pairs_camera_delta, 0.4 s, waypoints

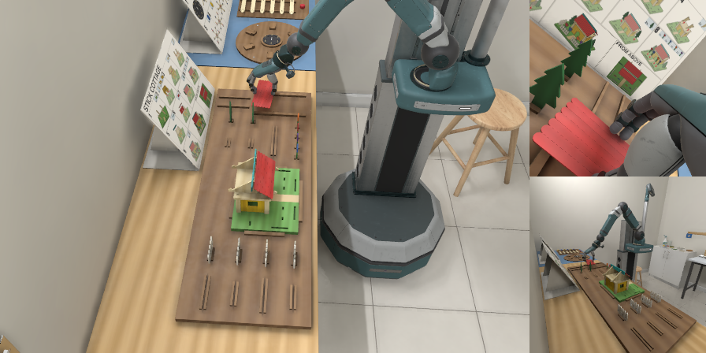R -6 -312 1801, -1 64 77, -98 -16 12, 52, tips 14 11 124, 21 76 125, 4 79 125. Base. Camera 1258, 1 -65 -76

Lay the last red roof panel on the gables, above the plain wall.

position x=-12 y=-23 z=-56 rotation rx=-2.1 ry=+6.8 rz=-8.5 grip=-15 thumb thumb_x=+2 thumb_y=+14 thumb_z=-2 index index_x=-1 index_y=-9 index_z=-2 middle middle_x=+0 middle_y=-4 middle_z=-1
